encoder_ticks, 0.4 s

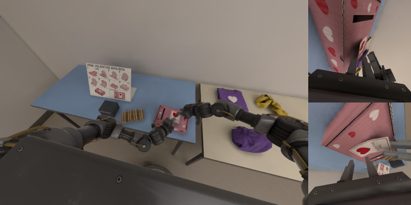R joints 62 31 -91 90 -32 -16 73, 573 -74 124, 33 55 -77, -86 52 0, 34. L joints 37 15 -105 93 51 -44 -42, 498 -38 104, 81 -43 -40, 42 -5 91, 16. Torso joints 825. Base. Camera 123 17 773, 60 14 -79, 23 -97 0
2755,2400,1008,3077,1684,1860,2876,34,2471,2213,850,3106,2626,1546,1566,16,825,0,0,2048

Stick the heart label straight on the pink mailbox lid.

2732,2339,992,2996,1701,1871,2841,34,2473,2213,848,3109,2627,1541,1565,16,825,0,0,2048
